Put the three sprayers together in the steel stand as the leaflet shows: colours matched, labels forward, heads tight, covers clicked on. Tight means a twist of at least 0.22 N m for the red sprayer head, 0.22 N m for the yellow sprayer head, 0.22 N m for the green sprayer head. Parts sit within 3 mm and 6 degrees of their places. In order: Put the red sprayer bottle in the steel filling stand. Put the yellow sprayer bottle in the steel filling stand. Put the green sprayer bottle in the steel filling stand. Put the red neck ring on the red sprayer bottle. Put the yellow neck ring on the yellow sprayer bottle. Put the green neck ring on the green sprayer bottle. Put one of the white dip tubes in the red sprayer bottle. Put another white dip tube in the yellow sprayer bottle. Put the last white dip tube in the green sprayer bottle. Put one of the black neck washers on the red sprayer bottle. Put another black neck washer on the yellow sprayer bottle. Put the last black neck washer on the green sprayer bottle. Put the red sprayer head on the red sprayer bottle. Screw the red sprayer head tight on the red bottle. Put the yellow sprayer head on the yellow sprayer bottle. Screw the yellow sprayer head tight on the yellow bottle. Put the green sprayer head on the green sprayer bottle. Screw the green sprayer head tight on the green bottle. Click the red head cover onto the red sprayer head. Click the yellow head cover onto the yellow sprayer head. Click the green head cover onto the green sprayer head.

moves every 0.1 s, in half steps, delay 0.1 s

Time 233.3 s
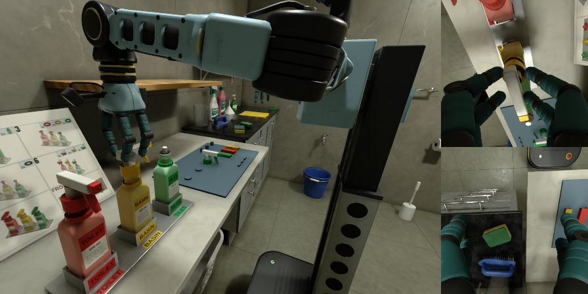C520 R561531538500600500456500410112t519434631i519566631m481566631r481434631e635493548 L453539349500600500429500571025t519520631i519479631m481480631r481521631e523495319

L502500499500648500500
L503500500500648500500i500502500
L503498500500646500500r500499500
L503498500501638502500
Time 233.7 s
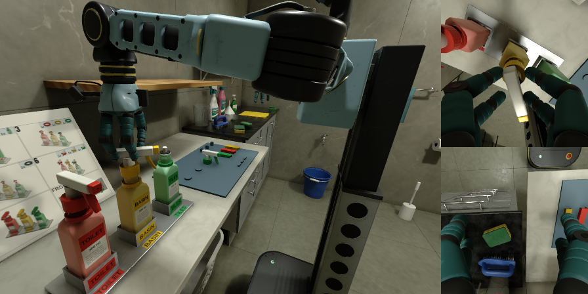C520 R561531538500600500456500410112t519434631i519566631m481566631r481434631e635493548 L453539349500600500504500600025t519520631i519479631m481480631r481520631e523495319

L502498499500600500500
L502500499500556500500i500503499
L502500499500522500500
hold
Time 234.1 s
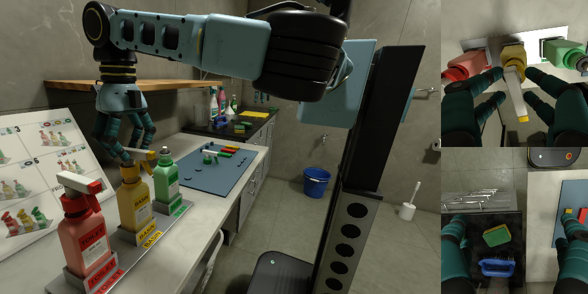C520 R561531538500600500456500410112t519434631i519566631m481566631r481434631e635493548 L453539349500600500554500584025t519520631i519480631m481480631r481520631e523495319

hold
hold
L504476499500486500500
L503458500500468500500i500502500
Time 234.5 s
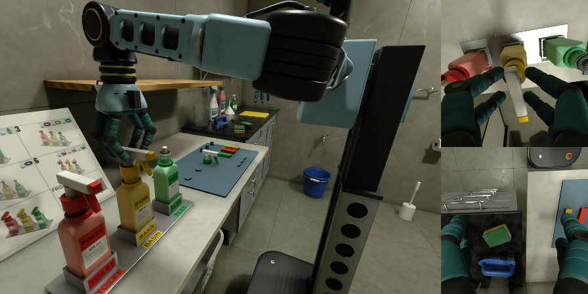C520 R561531538500600500456500410112t519434631i519566631m481566631r481434631e635493548 L453539349500600500555500583024t519520631i519480631m481480631r481520631e523495319

L503458500500432500500
L503474500500398500500i500500501
L503490500500372500500i500499500r500501500
L502496499500362500500
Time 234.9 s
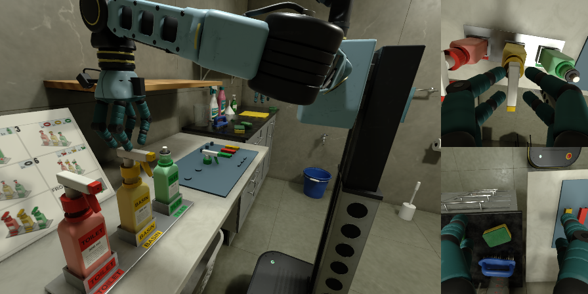C520 R561531538500600500456500410112t519434631i519566631m481566631r481434631e635493548 L453533349500600500519500598023t519520631i519481631m481480631r481519631e522496320

L502498499500358500500i500499500
L503498500500358500500
L503500500500358500500
L503500500500358500500
